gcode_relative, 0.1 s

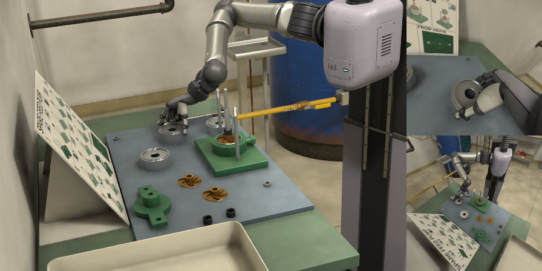R 459 -318 44, 44 15 -89, 30 -95 0, 49, tips 12 -3 105, 13 81 105, 6 36 59, -8 34 52. Base. Camera 1228 890 658, -53 -74 -41, -79 61 -8

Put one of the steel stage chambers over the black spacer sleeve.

G91 G1 X-0.6 Y5.8 Z20.6 A0.0 B0.0 C0.0 S34.2
M100 (middle) 0.0 0.1 -1.6
M100 (ring) 0.0 0.0 -1.5
